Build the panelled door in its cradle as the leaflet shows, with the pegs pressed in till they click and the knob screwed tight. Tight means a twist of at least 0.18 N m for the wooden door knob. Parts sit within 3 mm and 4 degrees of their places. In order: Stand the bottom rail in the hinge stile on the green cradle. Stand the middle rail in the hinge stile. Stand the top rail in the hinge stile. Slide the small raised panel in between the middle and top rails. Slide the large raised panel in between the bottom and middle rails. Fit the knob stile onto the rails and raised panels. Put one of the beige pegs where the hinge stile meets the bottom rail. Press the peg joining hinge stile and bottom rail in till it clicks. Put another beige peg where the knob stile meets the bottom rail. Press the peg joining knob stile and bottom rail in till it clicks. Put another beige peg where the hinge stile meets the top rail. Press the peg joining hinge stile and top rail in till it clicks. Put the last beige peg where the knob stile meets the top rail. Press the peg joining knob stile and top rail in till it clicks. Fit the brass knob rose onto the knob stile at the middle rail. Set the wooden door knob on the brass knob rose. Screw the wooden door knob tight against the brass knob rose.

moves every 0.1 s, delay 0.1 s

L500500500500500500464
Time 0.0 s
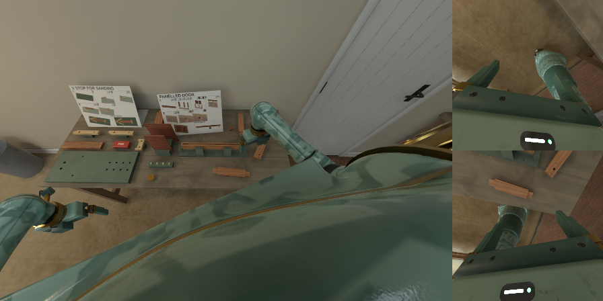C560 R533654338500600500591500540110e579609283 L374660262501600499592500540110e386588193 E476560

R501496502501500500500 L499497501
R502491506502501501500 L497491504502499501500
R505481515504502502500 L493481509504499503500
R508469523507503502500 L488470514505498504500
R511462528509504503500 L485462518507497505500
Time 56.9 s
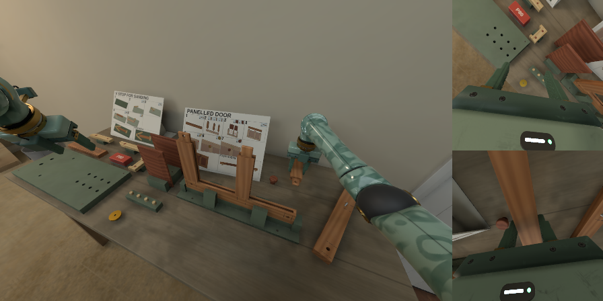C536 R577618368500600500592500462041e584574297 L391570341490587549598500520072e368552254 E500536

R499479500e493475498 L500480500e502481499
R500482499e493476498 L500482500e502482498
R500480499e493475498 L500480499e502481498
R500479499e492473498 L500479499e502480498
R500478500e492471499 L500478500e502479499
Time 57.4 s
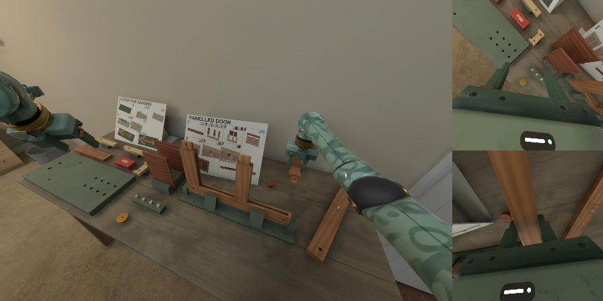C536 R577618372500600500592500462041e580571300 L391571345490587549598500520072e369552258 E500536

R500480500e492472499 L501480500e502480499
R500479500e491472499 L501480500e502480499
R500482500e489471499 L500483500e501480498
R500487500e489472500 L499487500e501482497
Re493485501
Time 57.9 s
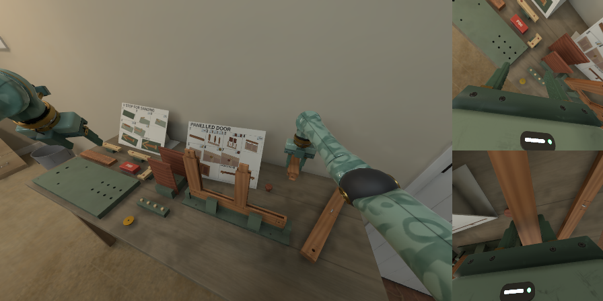C536 R576620376500600500592500462041e575567303 L391572349490587549598500520072e370553261 E500536

hold
R500500500 L501500500
hold
R500498499500500500500
hold
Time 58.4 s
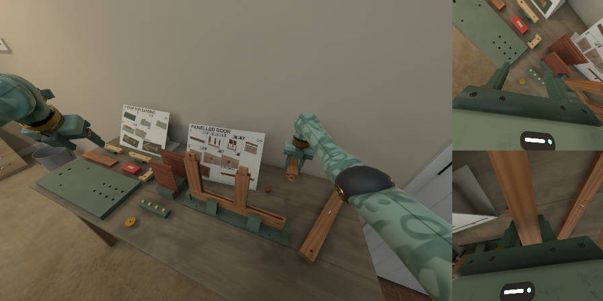C536 R576622376500600500592500462041e574567303 L391574350490587549598500520072e370554261 E500536

R498499498502500499500
R496499494505500498500
R494499486508500497500
R492499481511500496500
R490500477514500494500
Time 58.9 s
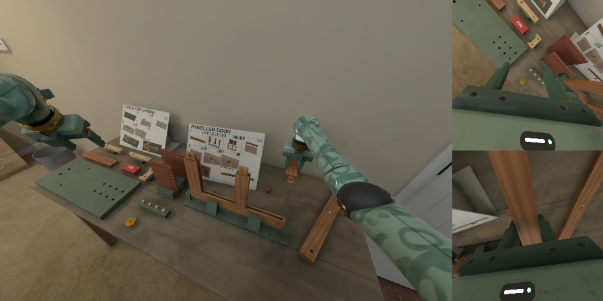C536 R574621372504600509592500462041e579585295 L391574350490587549598500520072e370554261 E500536

R488501474516500493500
R485501471518500493500
R484501470519500492500
R483501468519500492500
R483500469519500492500
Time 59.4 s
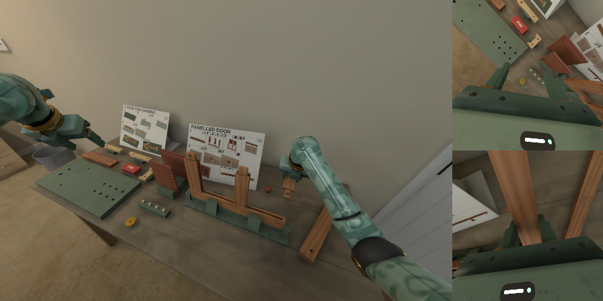C536 R567622358517590540592499462041e586605275 L391573350490587549598500520072e370554261 E500536

R484500471519500492500
R485500472518500492500
R487499476516500494500
R490498483511499496500
R495499490506499498500
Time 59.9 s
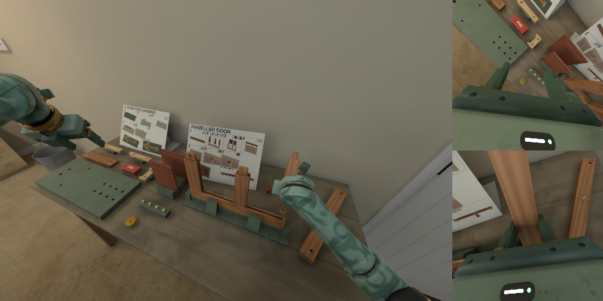C536 R560622345527572565592500462041e590612262 L391573350490587549598500520072e370554262 E500536

R498500496503500499500
hold
R500499500
hold
hold
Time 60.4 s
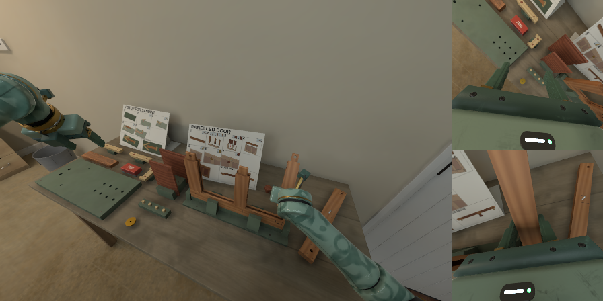C536 R558622342528567569593500462041e592613259 L391573350490587549598500520072e370554261 E500536

hold
hold
R500499498503500498500
R499498496508500496500
R497498492513500494500
R496497490517500493500
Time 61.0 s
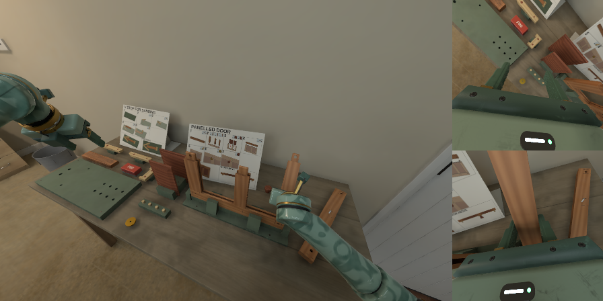C536 R558622341531560574593499462041e593613258 L391573350490587549598500520072e370554261 E500536

R496496489519500493500e513498490
R496496489518500493500
R497496490518500492500
R496496489518500492500
R495496488518500492500
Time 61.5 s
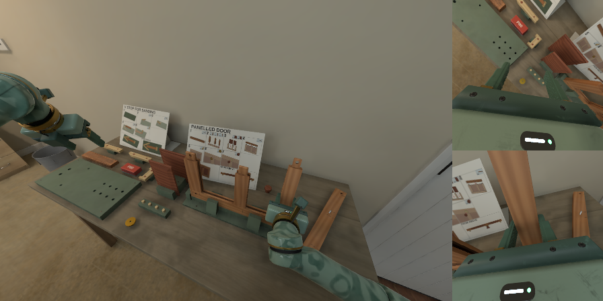C536 R556620336537529588592499462041e598613252 L391573350490587549598500520072e370554261 E500536

R495495488518500493500
R496496490515500494500
R497497493511500495500e500500500
hold
hold
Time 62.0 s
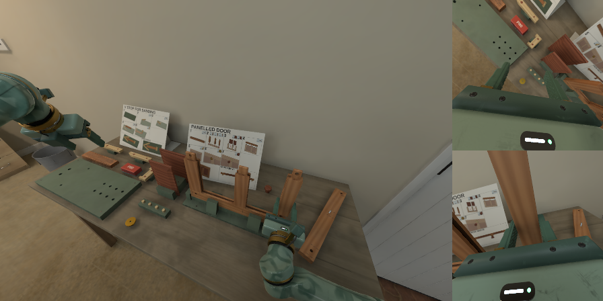C536 R554618331538501592592499462041e598614249 L391573350490587549598500520072e370554262 E500536

hold
R500499499
hold
R500501499
R500502500
R500503500
R500504500
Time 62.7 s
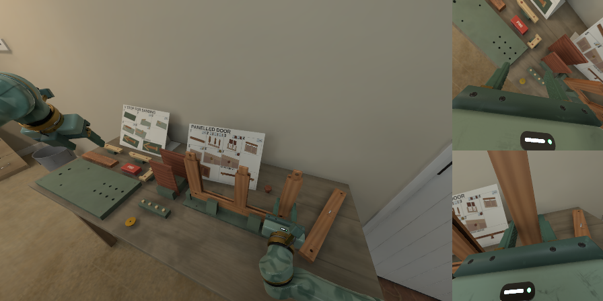C536 R554619331538501592592499462041e598614249 L391573350490587549598500520072e370554261 E500536

R500505499
R500505499
R500505500
R500505500
R500505499
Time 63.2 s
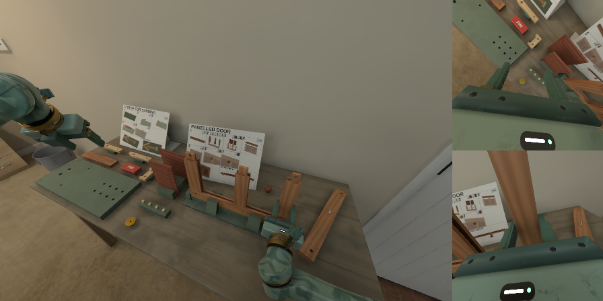C536 R554621331538501592592499462041e597614249 L391573350490587549598500520072e370554261 E500536

R500505499
R500505499
R500505500
R500505500
R500505499
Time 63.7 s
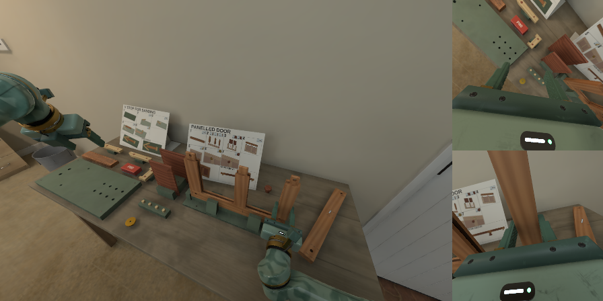C536 R554625331538501592592499462041e596615248 L391573350490587549598500520072e370554261 E500536

R501505499
R501505499
R500504500
R500505500
R500504500
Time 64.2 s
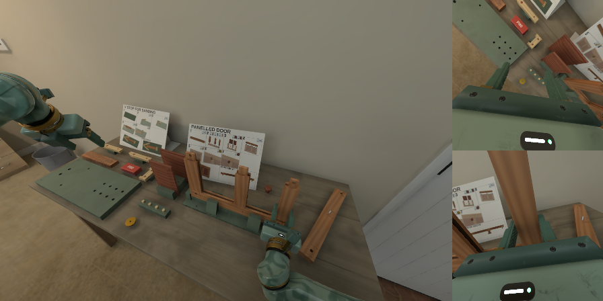C536 R554627331538501592592499462041e596615248 L391573350490587549598500520072e370554261 E500536

R500502499
hold
R500500499
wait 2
R500500500500500500522
R500499500
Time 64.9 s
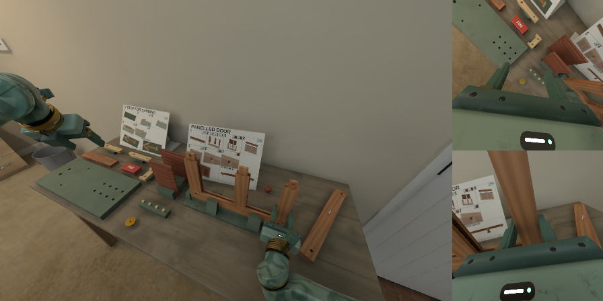C536 R554629331538501592592499462041e596615248 L391573350490587549598500520072e370554261 E500536

hold
R500499499
R499500495
R497500490e500501497
R493499483e499502494
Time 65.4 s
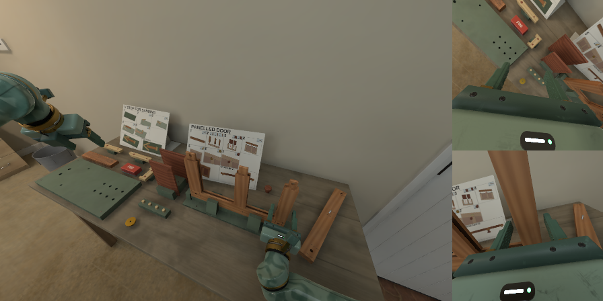C536 R553629329538501592592499462063e596615247 L391573350490587549598500520072e370554261 E500536

R492499477
R494497472498502500500
R500494471495505499500
R514490478492508499500
R528489486488511498500e506499486
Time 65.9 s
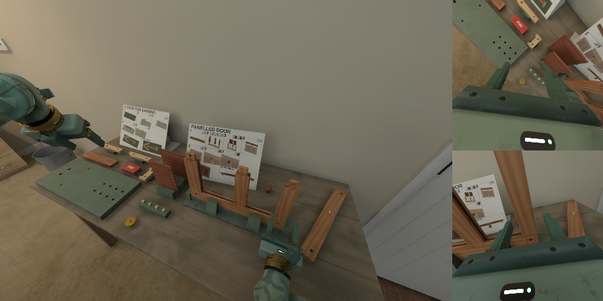C536 R551627318541504591591497459063e594617240 L391573350490587549598500520072e370554262 E500536

R541488497485513499500e510497492
R549487505483513501500e510496495
R551485509483512503500e511495498
R548483510484509504500e510494501
R547478512484507506500e509493504
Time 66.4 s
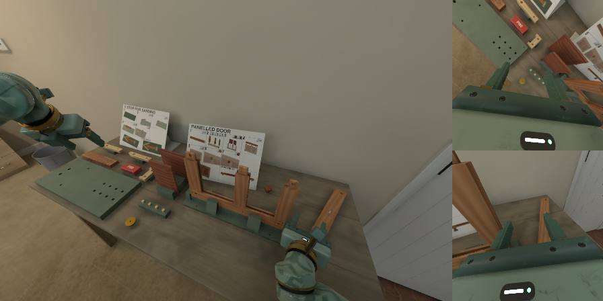C536 R574619317559530575580483443063e601615236 L391573350490587549598500520072e370554261 E500536

R546473512485504508500e508494507
R541469512488501510500e507494510
R535467512490498511500e505495514
R530462513492495511500e504494520
R527457513494492511500e503492525
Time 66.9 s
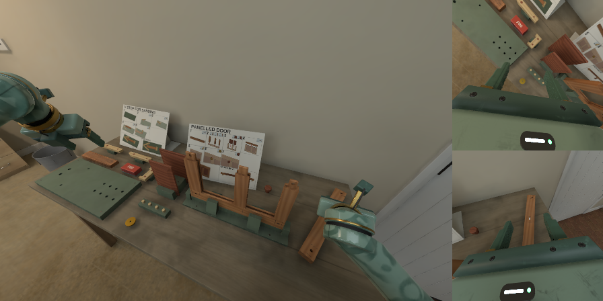C536 R596604324554556563582483446063e605611242 L391573350490587549598500520072e370554261 E500536

R522457513497490509500e505490527
R518457514499488508500e510486526
R516456517502486507500
R515456520503485506500
R515463523504487505500e512480521
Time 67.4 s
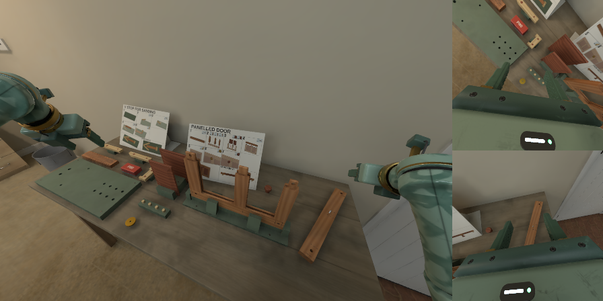C536 R606583331533564569593493463063e608605253 L391573350490587549598500520072e370554261 E500536

R513474525504489503500e503487519
R509487521503493501500e498494514
R507494515502496500500e496497509
R503498508
hold
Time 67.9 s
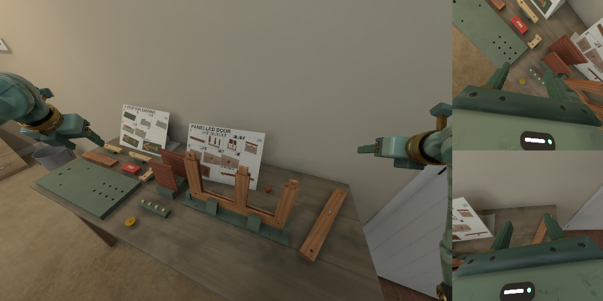C536 R612571342517562576598499479063e611598262 L391573350490587549598500520072e370554261 E500536

hold
hold
R500498499e509493493 L500497499
R500491499e526474482 L500490499e500491499
R501481498e536455474 L500481499e501482499
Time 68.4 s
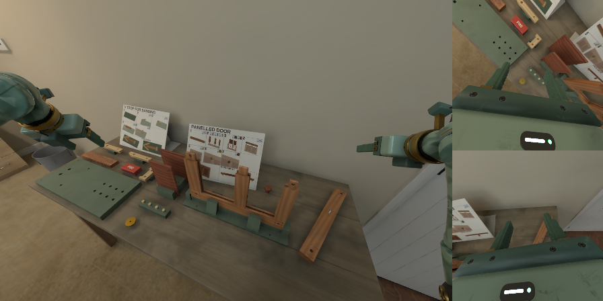C536 R612571343517562577598499479063e616595259 L391573350490587549598500520072e370553261 E500536

R501475498e536443473 L501475498e502477499
R501472499e532439476 L500472499e502475500
R500473500e526442480 L499473500e502476500
R500476500e519448484 L499476500e501477500
R500479500e515452485 L500480500e501479499
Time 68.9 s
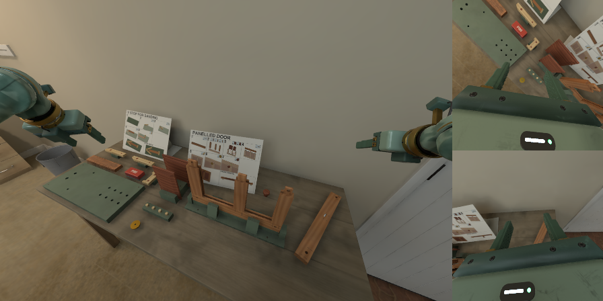C536 R612569346517562577598499479063e631577251 L391571353490587549598500520072e371553264 E500536

R500482500e513453485 L500483500e501480499
R500489500e511457486 L500489500e501485498
Re508472490
hold
hold
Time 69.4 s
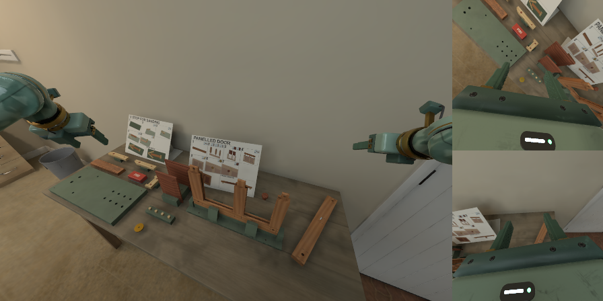C536 R612572347517562577598499479063e635567247 L391574354490587549598500520072e371554265 E500536

hold
hold
B501501497
B503504486
B506509470
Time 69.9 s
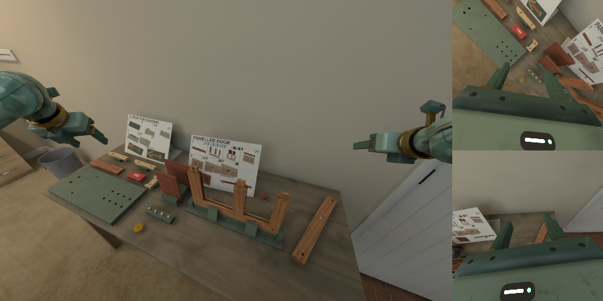C536 R612572347517562577598499479063e635567247 L391573354490587549598500520072e371554265 E500536

B509515454
B512519442
B514522434
B514522432
B514522432
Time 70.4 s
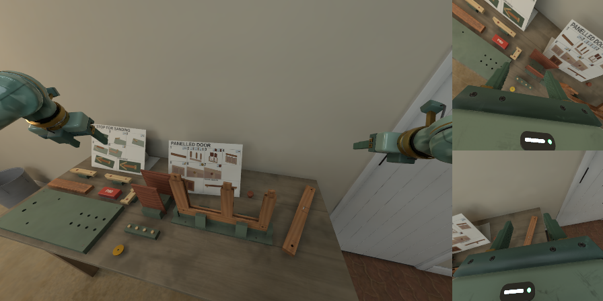C536 R612572347517562577598499480063e636567247 L391574354490587549598500520072e371554265 E500536

B513519440
B511516450
B507512465
L501499499 B503507481
hold
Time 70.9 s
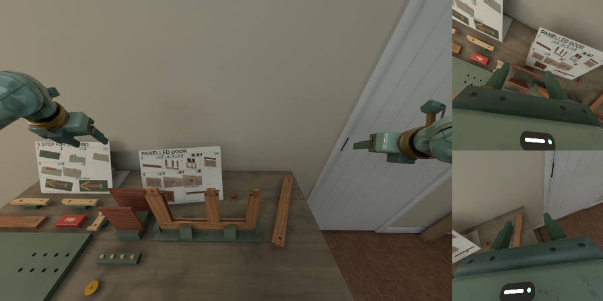C536 R612572347516562577598499480063e636566247 L391574354490587549598500520072e371554263 E500536

hold
hold
hold
hold
hold
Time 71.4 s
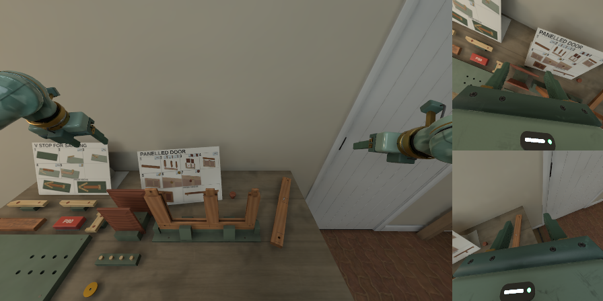C536 R612572347517562577598499479063e635567247 L391574354490587549598500520072e371554265 E500536

hold
hold
hold
L500500500500500500474
L500503498499503501500
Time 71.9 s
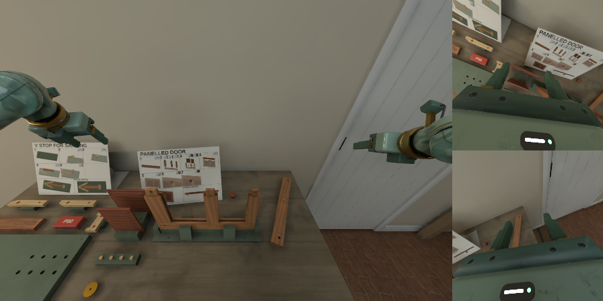C536 R612572347517562577598499479063e635567247 L391574354490587549598500520070e371554265 E500536

L501508496497507503500
L501515493494513506500
L501522491492519508500
L501526490490523510500
L501528489490525510500
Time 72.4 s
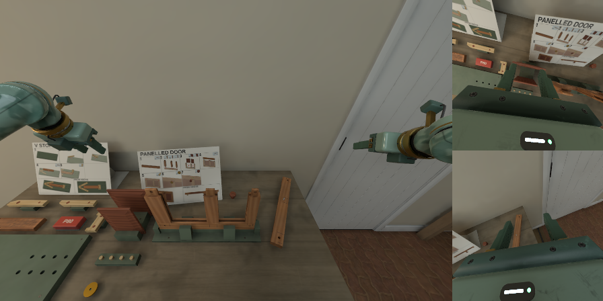C536 R612572347517562577598499479063e635567247 L391581351492590543599510498046e371555264 E500536

L502528488490526509500
L502529487489527508500
L501529488490527508500
L501530488490527507500
L502531487490528506500
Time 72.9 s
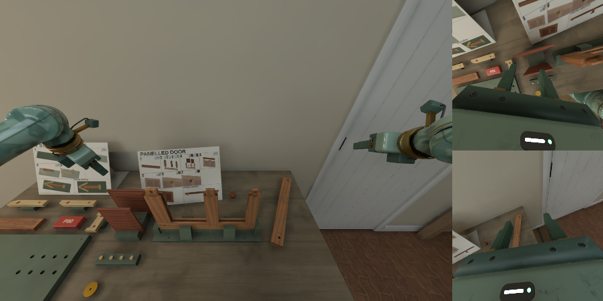C536 R612572347517562577598499479063e635567247 L392597345495596529583520449046e371559263 E500536

L502532487490530506500
L502530487490530505500
L502529487490529503500
L501528488491528502500
L501527489492527502500
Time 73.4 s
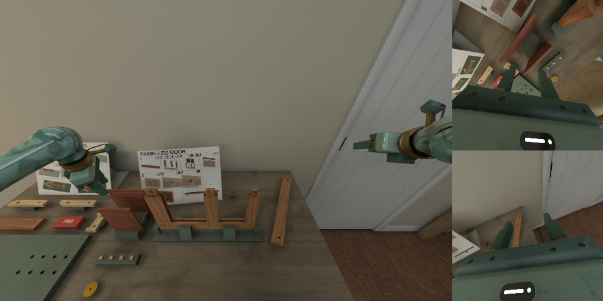C536 R612572347517562577598499479063e635567247 L393613338498599513543512411046e371564262 E500536

L501526489492526501500
L502522490493524500500
L501516493495518500500
L500510495497512500500
L500505497498506500500
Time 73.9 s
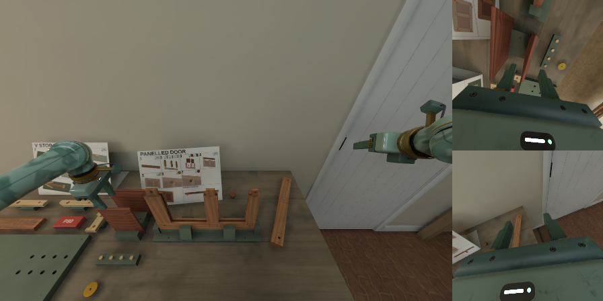C536 R612572347517562577598499479063e635567247 L394624333500600501504501400046e373569263 E500536

hold
hold
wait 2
L500506500
L499514500
L498524500
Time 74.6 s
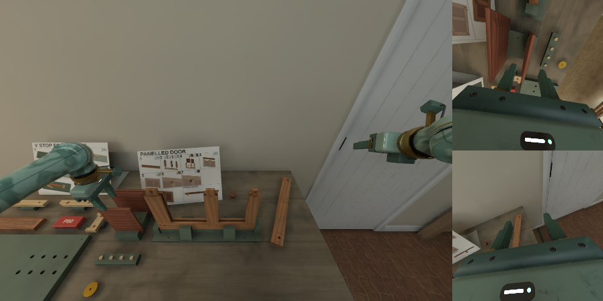C536 R612572347517562577598499479063e635567247 L394627333500600500500500400046e374570263 E500536

L498529501
L498529500
L499524500
L500517500
L500510500
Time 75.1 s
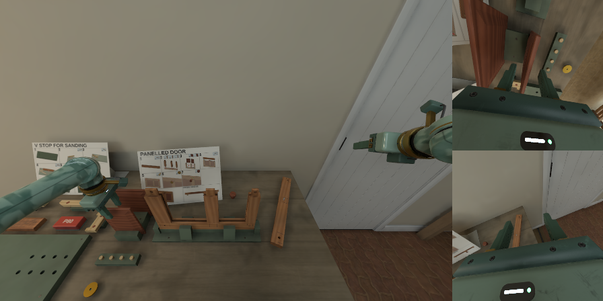C536 R612572347517562577598499479063e635567247 L393641333500600500500500400046e376576263 E500536

L500505499
L500503499500500500461
hold
L500501500
hold
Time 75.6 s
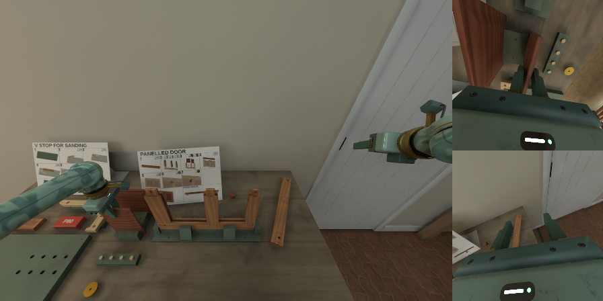C536 R612572347517562577598499479063e635567247 L393643333500600500500500400015e377577263 E500536

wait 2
L500496500
L500492500
L500483500
L500475499
L501469497
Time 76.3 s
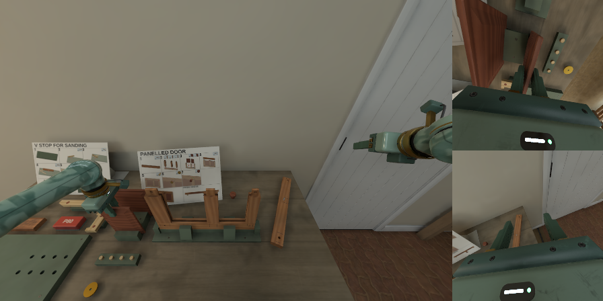C536 R612572347517562577598499479063e636567247 L393640333500600499500499400016e376575263 E500536

L501470494
L506472487
L513474478
L525473471
L535469470
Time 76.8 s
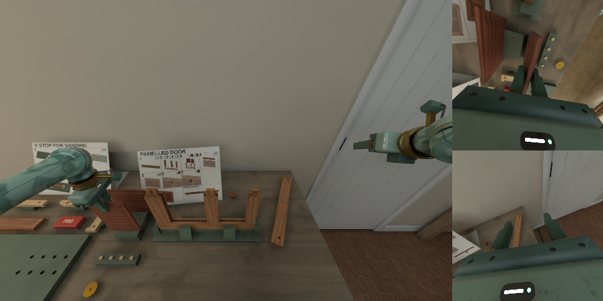C536 R612572347517562577598499479063e636567247 L397625326500600500500500400016e370566258 E500536

L543466477
L546466486
L549465494
L550464498
L550464501
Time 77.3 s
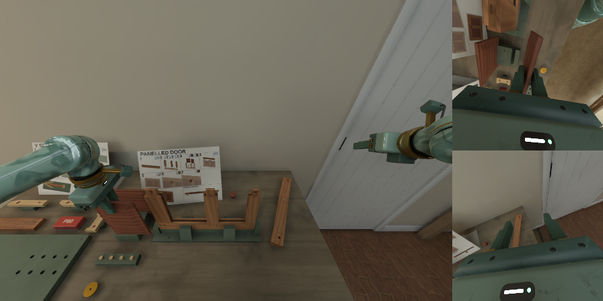C536 R612572347517562577598499479063e636567247 L417609318500600500500500400016e371563262 E500536

L550464503
L550465505
L549466507
L548467508
L549466508
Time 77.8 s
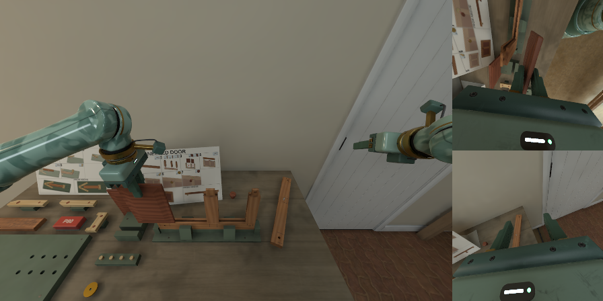C536 R612572347517562577598499479063e635567247 L445589320499600499500499400016e387551286 E500536

L548468509
L549468510e541478528
L552468512e546476526
L554468514e551473522
L554470514e551475517
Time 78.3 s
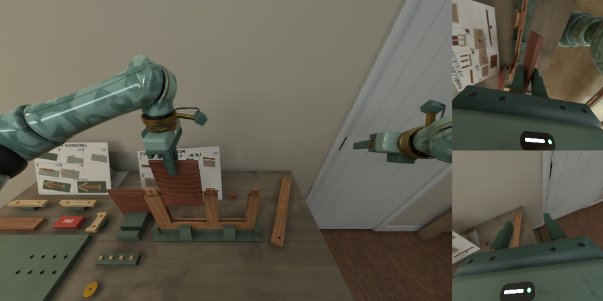C536 R612572347517562577598499479063e635567247 L472573326499600499500499400016e411537301 E500536

L553474514
L551478515
L548485514
L543495513
L535505512
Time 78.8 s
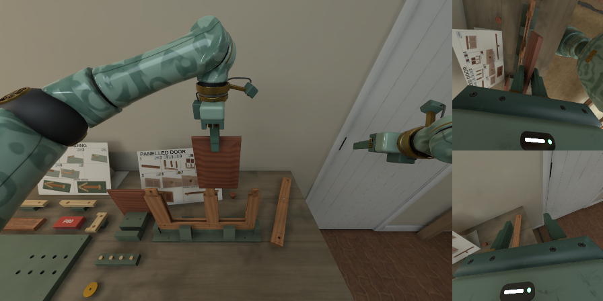C536 R612572347517562577598499479063e635567247 L497562333499600499500499400016e434529305 E500536

L523511509
L512511505e513515502
L504507502e504510501
hold
hold
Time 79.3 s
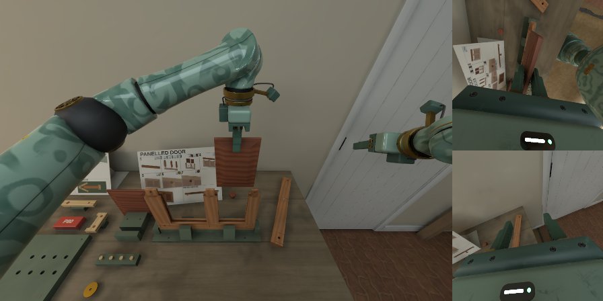C536 R612572347517562577598499479063e635567247 L508567337500600500500500400016e446533306 E500536

hold
L499499499
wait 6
L499498499
hold
hold
L499499500
hold
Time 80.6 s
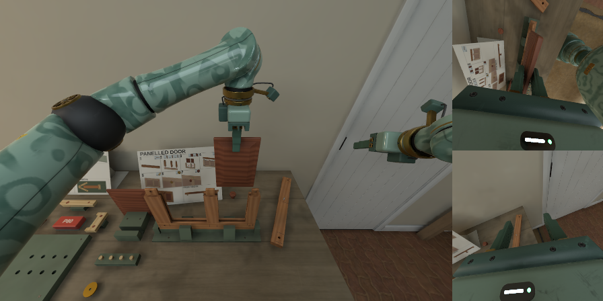C536 R612571347517562577598499479063e635566247 L508566337500600500500500400016e446532306 E500536

hold
L499500499
L498501499
L497503499
L497503499
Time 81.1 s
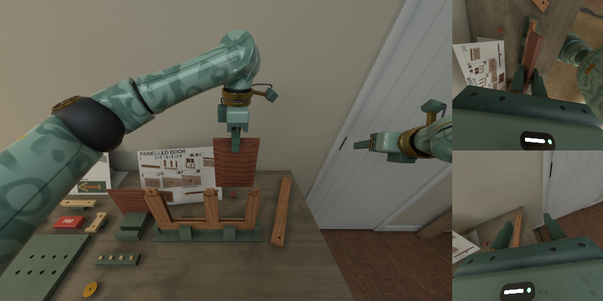C536 R612571347517562577598499479063e635566247 L507567337500600500500500400016e445533306 E500536

L497504499
L499504499
L500504499499500500500
L500504499
L499504500
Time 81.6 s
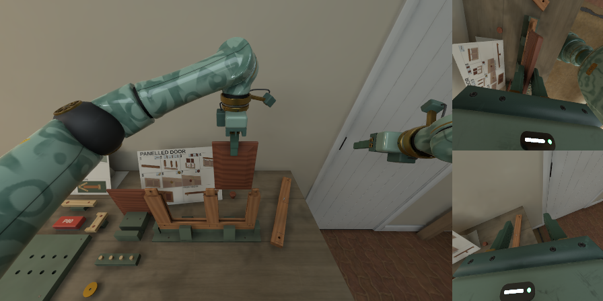C536 R612571347517562577598499479063e635566247 L507570337500600499500499400016e444535307 E500536

L499504500
L500504499
L500504499
L500504499
L499504499
